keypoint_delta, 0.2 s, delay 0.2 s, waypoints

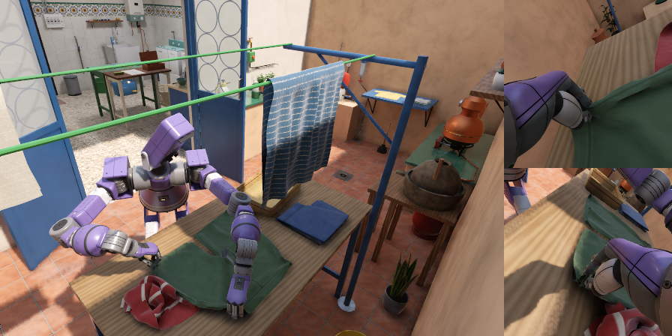R -384 943 833, 0 100 0, 76 0 65, 0, tips 12 51 120, 21 59 125, 1 58 125, -12 53 121. L -30 958 647, -1 100 -8, 20 8 98, 0, tips 11 -48 121, 22 -56 125, 4 -58 125, -13 -51 122. Base. Camera 995, 2 50 87, 100 -4 0

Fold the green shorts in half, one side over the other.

R512456515501501500501501500t508526484i498476489m503487494r500500501 L511472527495499473496495474t509471482i498523489m501513494r500499500 B500500500
